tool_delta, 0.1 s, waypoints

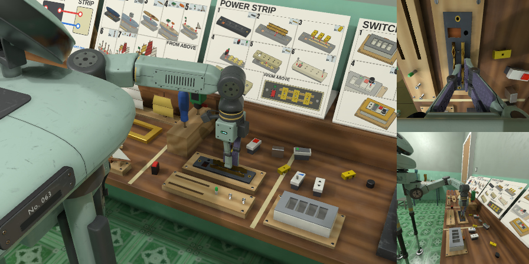R 80 750 992, 1 100 0, 47 -1 88, 5. Base. Camera 795, -1 55 84, 100 1 0

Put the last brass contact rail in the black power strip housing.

R499500500500501500510 B500499500
